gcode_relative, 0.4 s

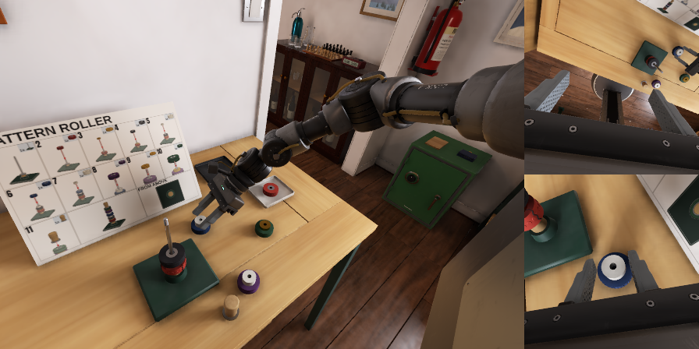R 593 -201 41, 26 70 -67, 94 -34 0, 45. L 571 158 513, 0 0 -100, 0 -100 0, 110. Camera 205 89 582, 45 -64 -62, -76 -64 11

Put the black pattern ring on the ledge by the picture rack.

T1 G91 G1 X-19.1 Y11.9 Z39.5 A0.0 B0.0 C0.0 S69.6
